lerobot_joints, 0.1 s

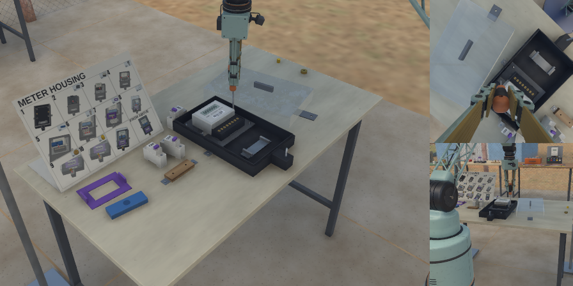R joints 5 47 80 0 52 -39, 933 -84 186, 0 -1 -100, -56 83 -1, 31. Torso joints 158. Camera 82 963 966, 52 -58 -62, -74 -67 0
{"j1.pos": 5.2, "j2.pos": 47.1, "j3.pos": 80.5, "j4.pos": -0.4, "j5.pos": 52.3, "j6.pos": -38.8, "grip.pos": 18, "t1.pos": 157.6}

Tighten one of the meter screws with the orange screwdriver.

{"j1.pos": 5.4, "j2.pos": 47.3, "j3.pos": 80.5, "j4.pos": 0.5, "j5.pos": 52.1, "j6.pos": -18.5, "grip.pos": 13, "t1.pos": 157.5}
